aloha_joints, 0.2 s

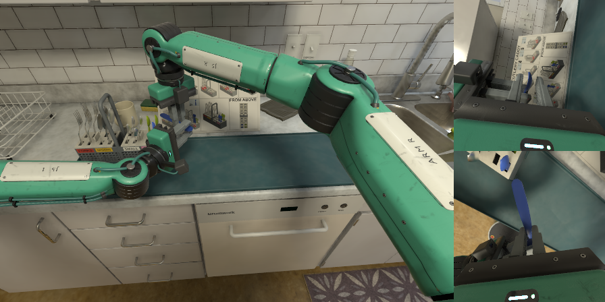R joints 99 -3 -86 60 -85 98 20, 655 105 1110, 0 -1 -100, 68 -73 0, 10. L joints 90 47 -108 124 -24 -50 -160, 633 82 1101, 87 -50 0, 0 -1 -100, 24. Torso joints 648. Base. Head -3 41. Camera 140 -3 1447, 75 -4 -66, -6 -100 0
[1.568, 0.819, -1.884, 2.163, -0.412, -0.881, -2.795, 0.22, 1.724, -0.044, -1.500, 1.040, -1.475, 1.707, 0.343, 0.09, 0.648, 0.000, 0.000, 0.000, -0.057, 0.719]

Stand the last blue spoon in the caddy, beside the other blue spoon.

[1.568, 0.818, -1.884, 2.163, -0.411, -0.881, -2.794, 0.03, 1.724, -0.044, -1.499, 1.040, -1.475, 1.707, 0.343, 0.05, 0.648, 0.000, 0.000, 0.000, -0.056, 0.719]
